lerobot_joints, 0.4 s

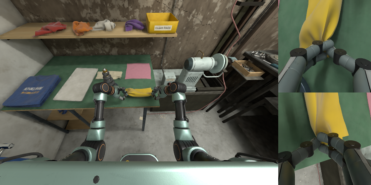R joints 14 -3 101 24 -86 4, 582 -115 831, 44 45 -77, 89 -11 44, 0, tips 0 -16 143, 12 -5 144, -12 -4 144. L joints 14 -4 101 24 -87 5, 576 109 829, 42 -47 -78, -90 -11 -42, 0, tips 0 10 142, 12 7 143, -12 -3 143. Torso joints 661. Base. Head 0 52. Camera 129 0 1416, 62 0 -79, 0 -100 0
{"right_j1.pos": 14.3, "right_j2.pos": -3.2, "right_j3.pos": 100.8, "right_j4.pos": 24.0, "right_j5.pos": -86.1, "right_j6.pos": 4.2, "right_grip.pos": 0, "right_thumb_x.pos": 0.0, "right_thumb_y.pos": -16.0, "right_thumb_z.pos": 143.3, "right_index_x.pos": 11.5, "right_index_y.pos": -4.9, "right_index_z.pos": 143.7, "right_middle_x.pos": -11.5, "right_middle_y.pos": -4.5, "right_middle_z.pos": 144.2, "left_j1.pos": 14.1, "left_j2.pos": -3.7, "left_j3.pos": 100.8, "left_j4.pos": 24.3, "left_j5.pos": -87.0, "left_j6.pos": 5.1, "left_grip.pos": 0, "left_thumb_x.pos": 0.0, "left_thumb_y.pos": 10.5, "left_thumb_z.pos": 142.0, "left_index_x.pos": 11.5, "left_index_y.pos": 7.2, "left_index_z.pos": 142.9, "left_middle_x.pos": -11.5, "left_middle_y.pos": -2.7, "left_middle_z.pos": 143.2, "t1.pos": 660.9, "forward.pos": 0.0, "left.pos": 0.0, "turn_left.pos": 0.0, "pan.pos": 0.1, "tilt.pos": 51.6}

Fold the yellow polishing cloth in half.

{"right_j1.pos": 10.2, "right_j2.pos": -3.3, "right_j3.pos": 103.3, "right_j4.pos": 24.0, "right_j5.pos": -84.8, "right_j6.pos": 3.4, "right_grip.pos": 0, "right_thumb_x.pos": 0.0, "right_thumb_y.pos": -0.4, "right_thumb_z.pos": 136.4, "right_index_x.pos": 11.5, "right_index_y.pos": -15.2, "right_index_z.pos": 137.9, "right_middle_x.pos": -11.5, "right_middle_y.pos": -16.0, "right_middle_z.pos": 137.5, "left_j1.pos": 10.1, "left_j2.pos": -3.9, "left_j3.pos": 103.0, "left_j4.pos": 24.3, "left_j5.pos": -85.7, "left_j6.pos": 4.1, "left_grip.pos": 0, "left_thumb_x.pos": 0.0, "left_thumb_y.pos": 0.3, "left_thumb_z.pos": 137.6, "left_index_x.pos": 11.5, "left_index_y.pos": 15.0, "left_index_z.pos": 138.5, "left_middle_x.pos": -11.5, "left_middle_y.pos": 5.1, "left_middle_z.pos": 139.3, "t1.pos": 660.9, "forward.pos": 0.0, "left.pos": 0.1, "turn_left.pos": 0.0, "pan.pos": 0.1, "tilt.pos": 51.6}
